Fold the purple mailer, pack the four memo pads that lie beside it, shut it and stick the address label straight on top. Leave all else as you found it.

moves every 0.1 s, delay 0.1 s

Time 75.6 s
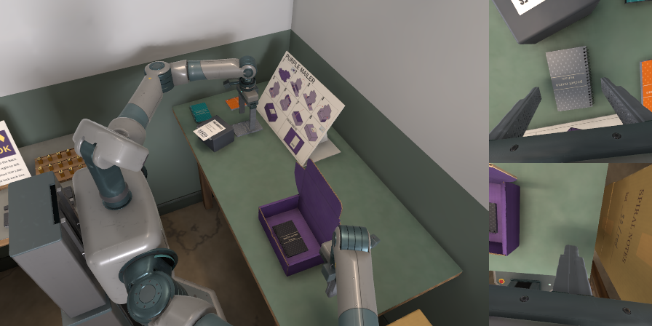C548 R559745354500600500536500407000e542684270 L501766558499600500461500592104e417701543

hold
L498513500
L497526500500499500500
L497533500
L498529500
L499518500
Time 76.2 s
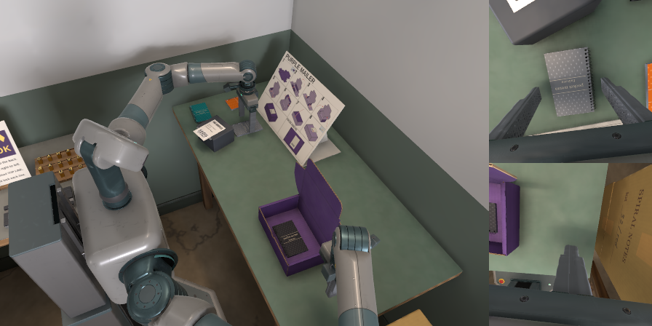C548 R559745354500600500536500407000e542684270 L500772558499600500461500592104e417703543

hold
L499503499
L499500499
hold
L499499499500500500465
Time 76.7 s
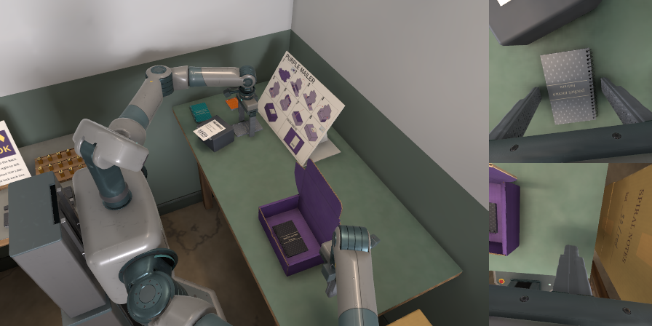C548 R559745354500600500536500407000e542684270 L500777558499600500461500592104e417705543

hold
hold
hold
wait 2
L499496500
L499483500
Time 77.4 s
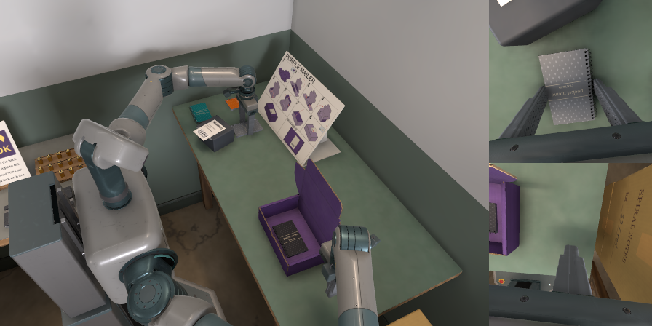C548 R559745354500600500536500407000e542684270 L500777558499600500461500592079e417705543

L500467499e501487500
L502450493500498499500e503479501
L504442484500495500500
R499500499 L508449467500488500500
L512462451500482501500
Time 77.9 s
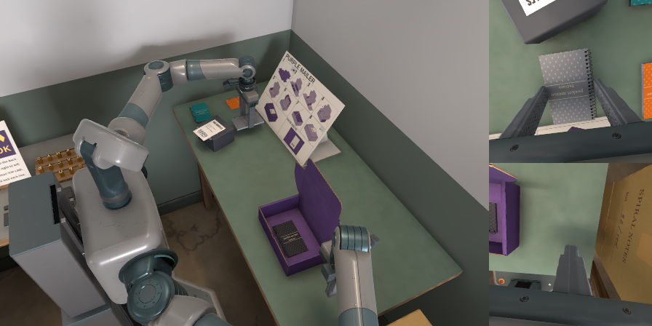C548 R559745354500600500536500407000e542684270 L501761554500600500456500590079e417699543

L515477438500477501500
L517486431500475500500
L518490428500474500500e528496494
L517492428500473500500e531495493
L517493427500473500500e533495492
